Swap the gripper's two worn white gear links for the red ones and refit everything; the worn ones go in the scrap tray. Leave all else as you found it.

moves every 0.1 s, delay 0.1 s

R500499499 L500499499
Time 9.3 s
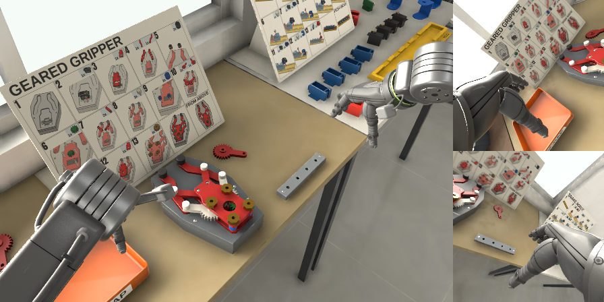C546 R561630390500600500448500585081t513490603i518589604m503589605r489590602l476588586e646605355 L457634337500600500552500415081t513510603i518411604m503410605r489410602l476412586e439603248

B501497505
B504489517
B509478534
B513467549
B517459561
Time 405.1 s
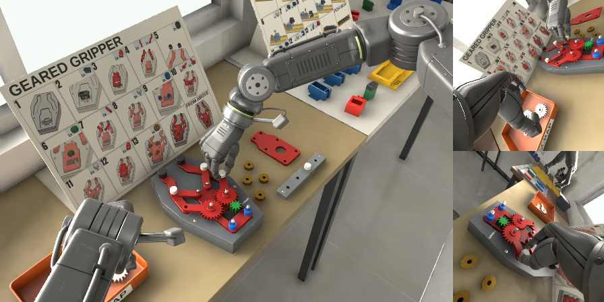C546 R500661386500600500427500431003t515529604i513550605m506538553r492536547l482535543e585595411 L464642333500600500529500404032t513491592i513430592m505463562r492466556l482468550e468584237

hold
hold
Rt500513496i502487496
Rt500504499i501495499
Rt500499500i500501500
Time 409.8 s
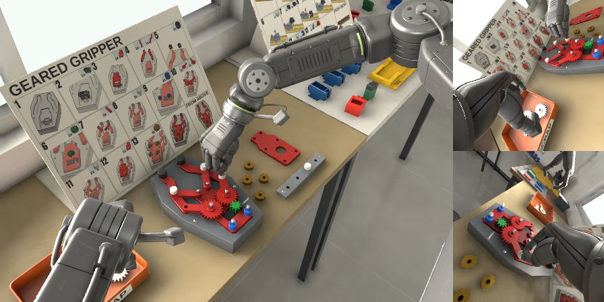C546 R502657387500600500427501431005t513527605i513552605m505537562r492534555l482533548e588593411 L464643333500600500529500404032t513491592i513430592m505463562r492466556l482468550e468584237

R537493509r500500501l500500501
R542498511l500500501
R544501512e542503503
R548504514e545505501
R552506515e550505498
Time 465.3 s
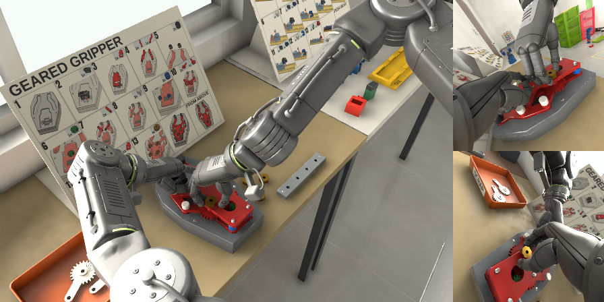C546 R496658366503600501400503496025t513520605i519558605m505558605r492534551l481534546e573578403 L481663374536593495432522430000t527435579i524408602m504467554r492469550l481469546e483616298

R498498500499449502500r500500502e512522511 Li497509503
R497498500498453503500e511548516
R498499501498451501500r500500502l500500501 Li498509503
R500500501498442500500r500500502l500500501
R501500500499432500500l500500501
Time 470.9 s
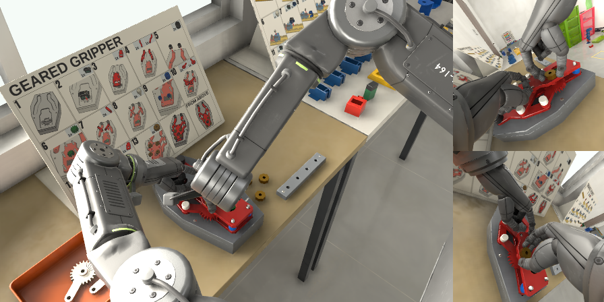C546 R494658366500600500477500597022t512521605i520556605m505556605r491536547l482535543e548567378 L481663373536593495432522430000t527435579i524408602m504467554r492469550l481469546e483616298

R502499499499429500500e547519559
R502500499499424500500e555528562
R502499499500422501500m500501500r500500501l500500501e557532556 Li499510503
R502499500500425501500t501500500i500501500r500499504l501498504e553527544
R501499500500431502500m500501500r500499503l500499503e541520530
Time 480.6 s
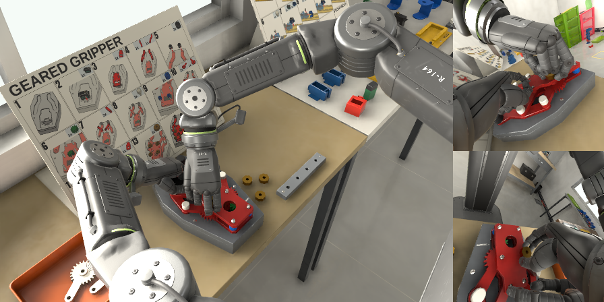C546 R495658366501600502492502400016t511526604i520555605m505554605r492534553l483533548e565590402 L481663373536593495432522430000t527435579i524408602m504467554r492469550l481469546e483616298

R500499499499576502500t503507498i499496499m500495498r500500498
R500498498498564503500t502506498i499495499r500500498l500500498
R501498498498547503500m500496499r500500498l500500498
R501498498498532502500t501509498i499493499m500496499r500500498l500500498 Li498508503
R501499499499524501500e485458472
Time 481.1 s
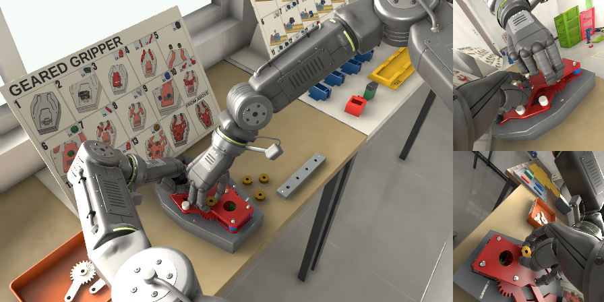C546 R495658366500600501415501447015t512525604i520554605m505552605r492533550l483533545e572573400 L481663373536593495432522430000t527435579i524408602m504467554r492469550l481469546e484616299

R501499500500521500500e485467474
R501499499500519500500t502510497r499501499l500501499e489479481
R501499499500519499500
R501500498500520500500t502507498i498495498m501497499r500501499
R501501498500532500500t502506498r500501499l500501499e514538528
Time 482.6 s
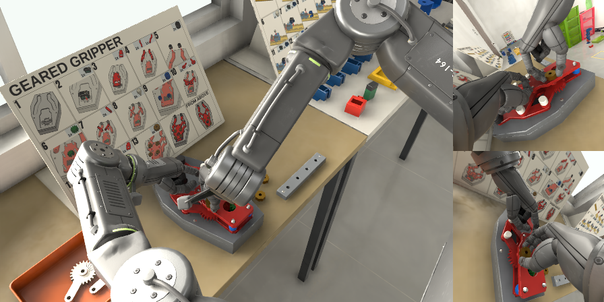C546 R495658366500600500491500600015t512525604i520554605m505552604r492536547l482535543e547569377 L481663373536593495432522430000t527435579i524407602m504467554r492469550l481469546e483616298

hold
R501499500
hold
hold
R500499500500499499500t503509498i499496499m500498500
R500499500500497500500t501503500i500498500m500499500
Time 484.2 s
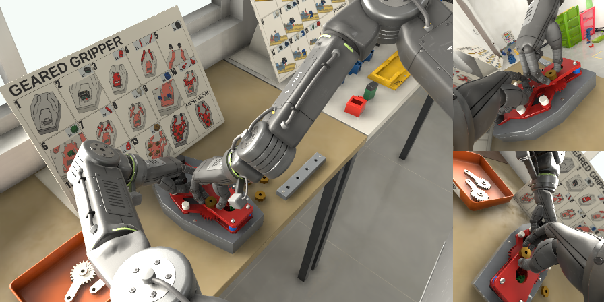C546 R495658366502600501404502529022t512522604i520557605m505556605r492536547l482535543e570577401 L481663373536593495432522430000t527435579i525408602m504467554r492469550l481469546e483616298

R501499500499442501500r500500502
R498498501499448502500e510508507
R497498500499452502500i500499500r500499501l500499501e511535514
R497498500498453502500e510561518
R500500501498446501500r500498503l500500501
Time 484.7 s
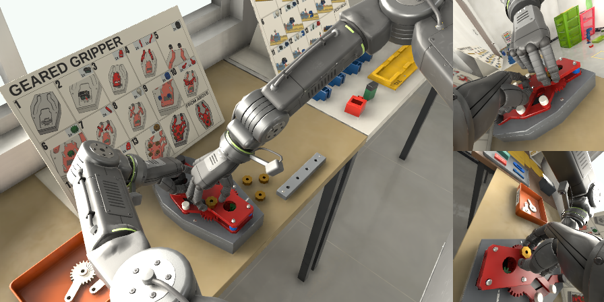C546 R495657366502600502411502454024t512521604i520557605m505558605r492535549l482534545e576585406 L481663373536593495432522430000t527435579i524408602m504467554r492469550l481469546e483616298

R501500501499436500500i500501500m500501500r500498503l500500501
R502500500499427500500l500500501e468542489 Li497508503
R501500498498423500500r500500502l500500501e453526478
R500499497497430500500l500500501e451509474
R500499497498442500500r500501502l501499503e452492470
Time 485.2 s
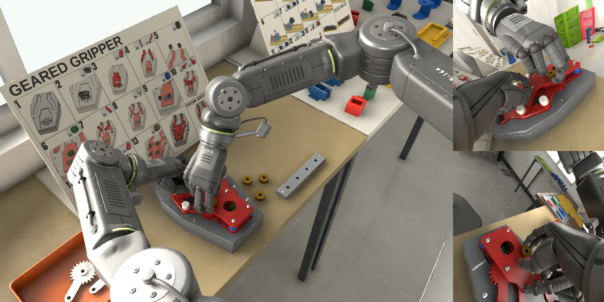C546 R495658366501600501491501400025t512521604i520559605m505559605r492533553l481534547e565601403 L481663373536593495432522430000t527435579i524408602m504467554r492469550l481469546e483616298

R500500496499451500500e453468465 Li497507502
R501500498500458500500r500500502e452448456
R500499501501471500500t500499500l500500501e463453461
Li498508502
R499499503
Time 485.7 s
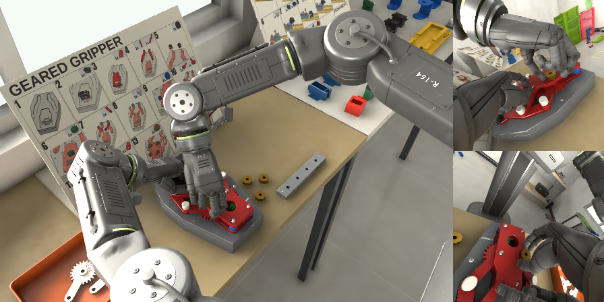C546 R495658365500600499542499409026t513520604i520558605m505559605r492534555l482533549e550587389 L481663373536593495432522430000t527435579i524407602m504467554r492469550l481469546e483616298

hold
hold
hold
R501500500501502500500t500505500i500496500m500495500
R501500500501503500500 Li498508503
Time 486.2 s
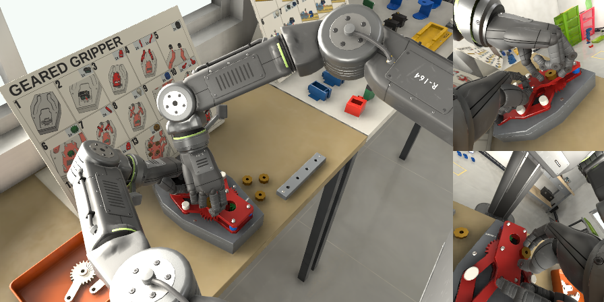C546 R495658366500600500544500410024t512521604i520558605m505558605r492534555l482533550e550586388 L481663373536593495432522430000t527435579i524408602m504467554r492469550l481469546e483616298

R501500500500507500500i500496500e506506507
R501499500500513500500i499500500m500499499e513510514
R501500500500532500500t501506498i500498499m500497498r500500498l500500499e528516528
R501500500501552500500t501510497i500497499m500496498l500500498e545520539
R501500500500568501500t501508498r500500497l501500498e556516542
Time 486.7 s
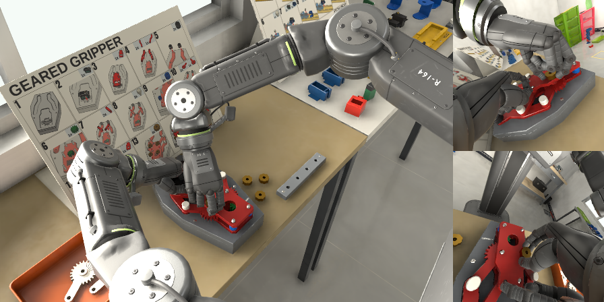C546 R495658366501600502506502400016t512525604i520554605m505555605r492534554l482533548e557589396 L481663373536593495432522430000t527435579i524407602m504467554r492469550l481469546e483616298

R500498500500576502500t501508498i499497499m500496499l501500498 Li497509503
R500498500499578502500m500495499r500500498l501500498e544474519
R499499499499575502500r500500498l500500498
R500498499498560502500i499495499r500500498l500500498
R501498499498542502500r500500498l500500498e494443476 Li498509503
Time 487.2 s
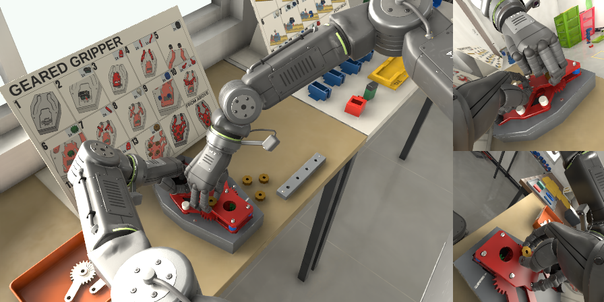C546 R495658366501600502424502435016t512525604i520555605m505554605r492533551l482533546e572578402 L481663373536593495432522430000t527435579i524408602m504467554r492469550l481469546e483616298

R501498499499528502500t502510497i499494499m500495498r500500498
R501498500500523501500r500501498l500501498e485462472
R501498500501521500500e489475479
R502499499500520499500t502508498i499495499m500497499e496490491
R501499499499519500500r499501499l500501499
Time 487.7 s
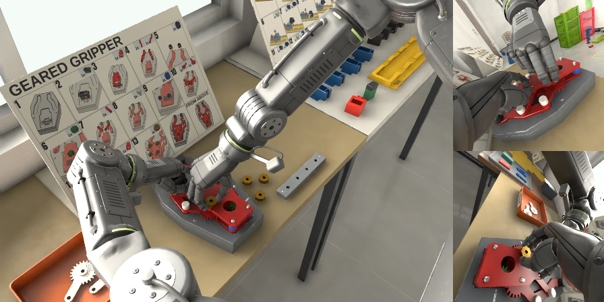C546 R495658366501600501406501465016t512526604i520555605m505553605r492534548l482534543e568564393 L481663373536593495432522430000t527435579i524407602m504467554r492469550l481469546e483616298

R501500498500524500500
R500500498500540501500t503506499i499496499e515550533
R500499499501557501500t503508498i499495498r500501499e504554527
R499498501501570502500t504509498i499495498m500496499 Li498509502
R499498501501576502500t505510497i499494498m500495498e464520487
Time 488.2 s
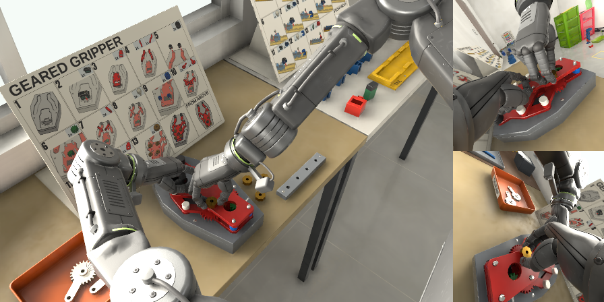C546 R495658366502600500402502521016t512526604i520555605m505554605r492536547l482535542e570578402 L481663374536593495432522430000t527435579i524408602m504467554r492469550l481469546e483616298

R499499499501578501500r500501500e449494465
R500499499501578501500t502510497m500497499e441472444
R500499499502578500500e442468434 Li498509503
R500498499502573500500e450470431
R500498499502552500500e466481448
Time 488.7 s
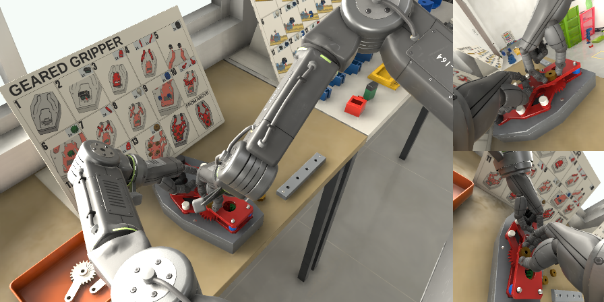C546 R495658366500600499480501598016t512525604i520554605m505553604r492536547l482535542e550571383 L481663373536593495432522430000t527435579i524407602m504467554r492469550l481469546e484616298

R501498500502529500500
hold
hold
hold
Ri499495499
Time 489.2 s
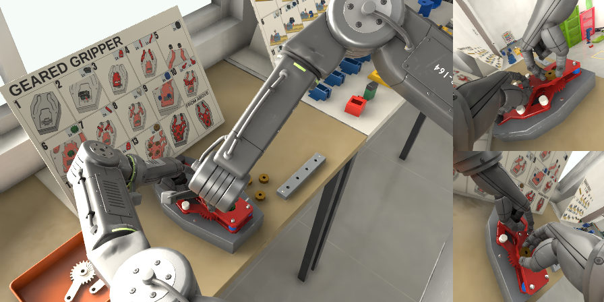C546 R495658366500600501496499600016t512525604i520554605m505553605r492536547l482535542e546568375 L481663373536593495432522430000t527435579i524407602m504467554r492469550l481469546e483616298

R500499500500499499500t501505499i500498500m500499500
R500499500500497500500t500499500i500500499m500501500
R500499500500493500500i500501500
R500499500500487500500t500499500i500502500m500502500
R501499500500468499500t500499500i500503500m500502500
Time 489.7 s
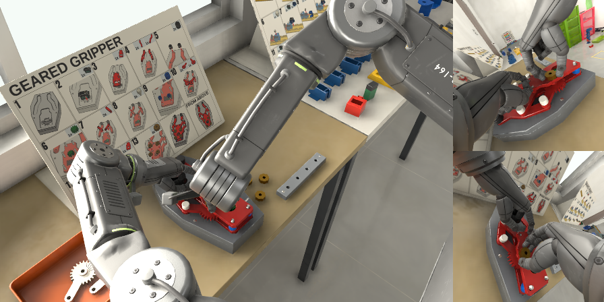C546 R495658366500600501490499599020t512523604i520555605m505554605r492536547l482535542e547568376 L481663373536593495432522430000t527435579i524408602m504467554r492469550l481469546e483616298

R501499500499448499500t500498500i500501500m500502500e529504537
R502499499499432500500e544513555
R502499499499425500500e554528565
R502499499499423501500m500501500e557529559 Li498510504
R501499500500423501500i500501500m500502500r500500503l500499502e556529550
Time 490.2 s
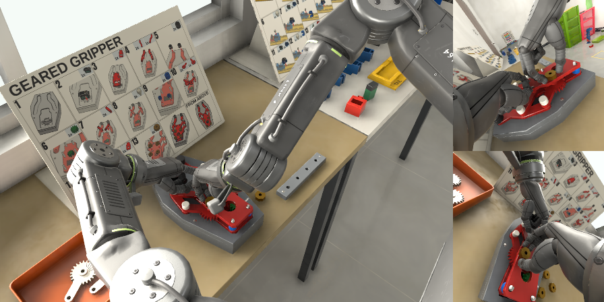C546 R495657366502600500413502549023t512521604i520556605m505557605r492536547l482535542e562573394 L481663373536593495432522430000t527435579i524408602m504467554r492469550l481469546e483616298

R501499500500429501500t501499500i500502500r500498505l501498503e547525537
R501499500499435501500r500497504l500498505 Li498509503
R501499500499442501500r500499504l500499503e518501509
R498498501499447502500r500499504e511510508
R497498500499451502500r500500502l500500501e512536515
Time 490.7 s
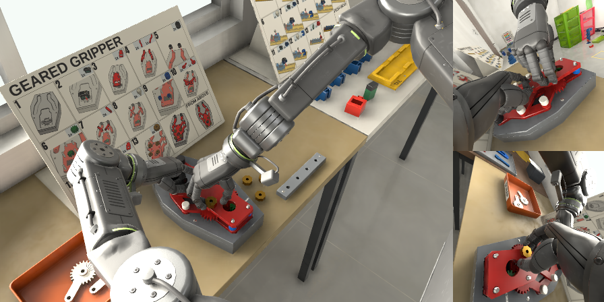C546 R496658366503600502404503472026t513520604i520559605m505559605r492534554l482533547e574577403 L481663373536593495432523430000t527435579i524408603m504467554r492469550l481469546e483616298

R497498500498453502500r500500502l500500501e511560518
R500499500498446501500l500500501 Li498509502
R501500501498436500500l501500501
R501500500498428500500l501500501e468542489
R500500498498424500500l500500502e453526478 Li498509502
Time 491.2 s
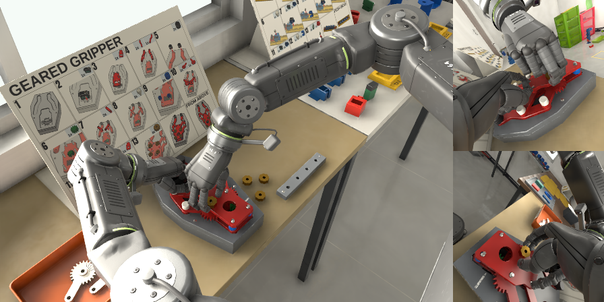C546 R495658367501600502452503413026t513520604i520559605m505558605r492534555l482533549e573598406 L481663374536593495432522430000t527435579i524408602m504467554r492469550l481469546e483616298

R500499497497431500500e450509474
R500499497498442500500l500500501e453493471 Le502500502
R500499496499452499500e454471466
R501500497500459500500e453448457
R500499500501471500500e462451460
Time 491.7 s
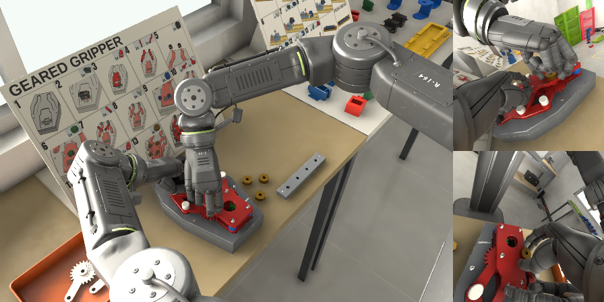C546 R495658365501600499531499405026t513520604i520559605m505558605r492534556l482533550e555594395 L481663373536593495432522430000t527435579i524408602m504467554r492469550l481469546e483616298

R499498503 Li498510503
Li498510503
hold
R501500500501499500500
hold
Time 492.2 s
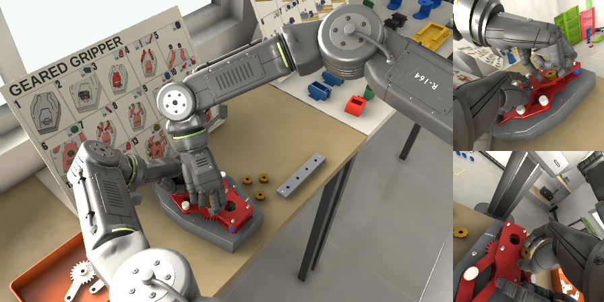C546 R495657366500600500543500410026t513520604i520559605m505558605r492534556l482533550e550586388 L481663373536593495432522430000t527435579i524408602m504467554r492469550l481469546e483616298

hold
R501499500500502500500t500504500i500496500m500495500
R501499500500504500500
R501499500500507500500t500504500i500496500e505506507
R501500499500513500500t500501500i500501500m500500499e511509513 Li497511504
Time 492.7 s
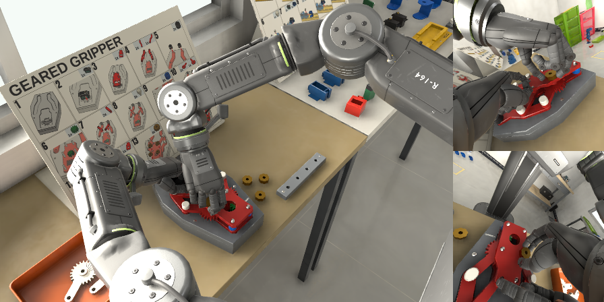C546 R495657366500600500539500408019t513523604i520555605m505555605r492534556l482533550e550586389 L481663373536593495432522430000t527435579i524408602m504467554r492469550l481469546e483616298

R501501499501532500500t500505499i500499500m500498499r500500499l500500499e527516528
R501501500501552500500t500507498i499498499m500497498r500500497l501500498e544520539
R501500500500568501500t500508498e556514542 Li498510503
R500499500500575501500t501508498i499498499m500496499l501500498
R500498500499577502500t502508498i500497500m500495499r500500498l500500498
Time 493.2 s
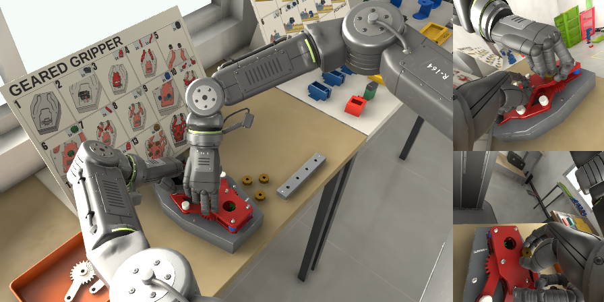C546 R495658366501600502475503403017t512525604i520555604m505555604r492534553l483533548e566590402 L481663373536593495432522430000t527435579i524408602m504467554r492469550l481469546e483616298

R500498499499574502500r500500498l500500498e527456503
R500498498498559502500t502508498i499494499m500494498r500500498l500500498
R501498498498542502500i499493498m500495498r500500498l500500498
R501498498498528502500t502509498m500495499r500500498
R500498499500522501500r500500498l500501498e484459471 Li498509502
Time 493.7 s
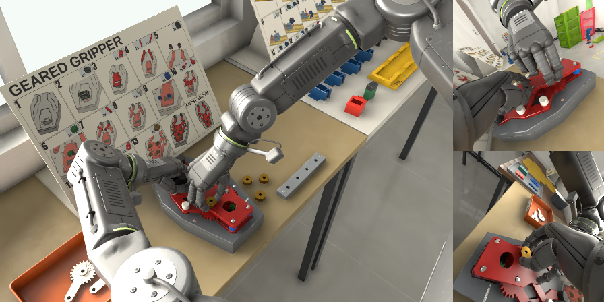C546 R495658366501600500414501449015t512525604i520554605m505552604r492534550l482533545e571572400 L481663373536593495432523430000t527435579i524408602m504467554r492469550l481469546e483616298

R501498499500520500500r500501498e485467474
R502499499500520499500e490480483
R502499498500520500500
R501500498500522500500i499496499m500496498r499501499l500501499
R500500497500536500500t503510497i499495499e515546531 Li497509503
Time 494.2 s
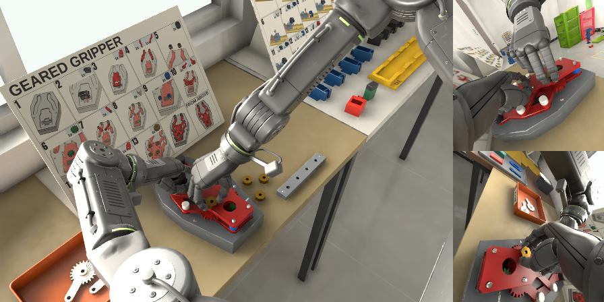C546 R495658366501600500402501478015t511525604i520554605m505553605r492535548l482534543e569565395 L481663373536593495432522430000t527435579i525408602m504467554r492469550l481469546e483615298

R500499499501553501500t504510497e507555528
R499499500501568501500t506510497r500501499
R499498501501576502500e468525491
R499499499501578502500e452500470 Li497508503
R500499499502578501500e443481451
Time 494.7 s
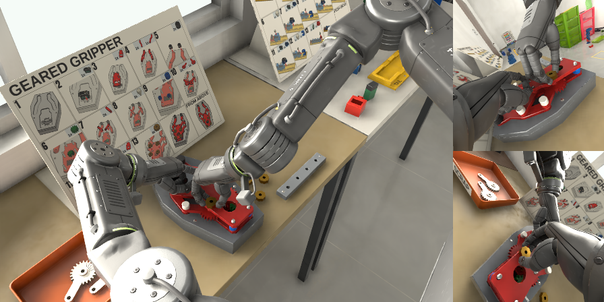C546 R495658366501600499424501565015t513525604i520554605m505552605r492536547l482535543e564579398 L481663373536593495432522430000t527435579i524408602m504467554r492469550l481469546e483616298

R500499499502578500500e442472438
R500499499502576499500e447469429
R500498499502557500500e462477442
R500498499502534500500 Li498508502
hold
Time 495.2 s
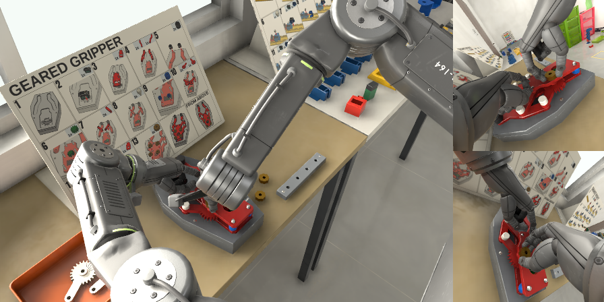C546 R495658366500600500492500600015t512525604i520554605m505552605r492536547l482535543e547569376 L481663373536593495432523430000t527435579i524407602m504467554r492469550l481469546e484616299

hold
hold
hold
hold
R500499500500499499500t503506499i499497499m500498499
R500499500500497499500t500501500i500499500m500499500 Li498509503
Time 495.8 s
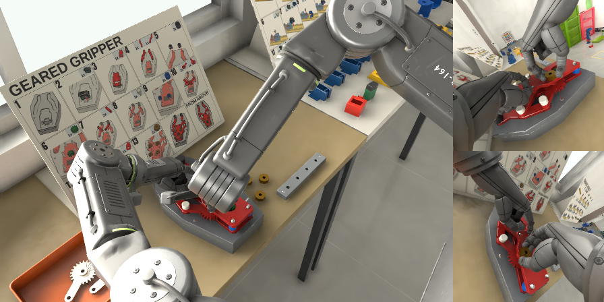C546 R495658366500600501496499600016t512525604i520554605m505552605r492536547l482535543e546568375 L481663373536593495432522430000t527435579i524408602m504467554r492469550l481469546e483616298

R500498500500493500500t500499500i500501500m500501500
R500498500500487500500t500499500i500502500m500502500
R500499500500469499500t500498500i500503500m500502500
R501500500500451499500t501498500i500503500m500502500e527503535
R502499499499437499500e539511550 Li498509503
